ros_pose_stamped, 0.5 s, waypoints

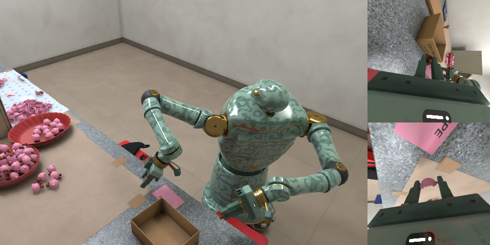R 411 -559 54, -1 -54 -84, 100 -5 2, 43. L 622 -258 102, 16 -90 -41, -31 -44 84, 14. Camera 1239 -470 945, -81 7 -58, 6 100 3
right_pose: {position: {x: 0.4108, y: -0.5589, z: 0.0544}, orientation: {x: 0.698, y: 0.659, z: -0.194, w: 0.200}}
right_gripper: {position: 0.0427}
left_pose: {position: {x: 0.6220, y: -0.2582, z: 0.1019}, orientation: {x: 0.835, y: -0.091, z: 0.151, w: 0.521}}
left_gripper: {position: 0.0140}

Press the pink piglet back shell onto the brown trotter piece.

right_pose: {position: {x: 0.3981, y: -0.5915, z: 0.0151}, orientation: {x: 0.686, y: 0.634, z: -0.266, w: 0.237}}
right_gripper: {position: 0.0329}
left_pose: {position: {x: 0.6223, y: -0.2585, z: 0.1022}, orientation: {x: 0.835, y: -0.091, z: 0.150, w: 0.521}}
left_gripper: {position: 0.0000}
